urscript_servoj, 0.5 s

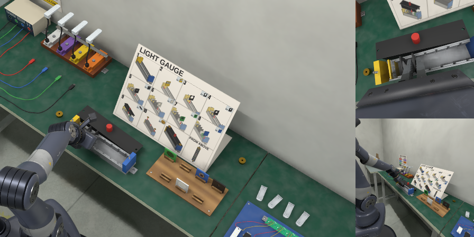R joints -46 -3 119 -27 32 42, 354 224 54, 56 23 -80, 39 -92 1, 11. Torso joints 309. Base. Camera -32 -671 1536, 38 45 -81, 84 -54 9
servoj([-0.7976, -0.0468, 2.0721, -0.4749, 0.5596, 0.7322])
rq_move(229)
set_torso([0.309])
set_base([0.000, 0.000, 0.0000])

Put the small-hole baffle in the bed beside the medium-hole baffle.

servoj([-0.7860, -0.0965, 1.9923, -0.4141, 0.6867, 0.6681])
rq_move(224)
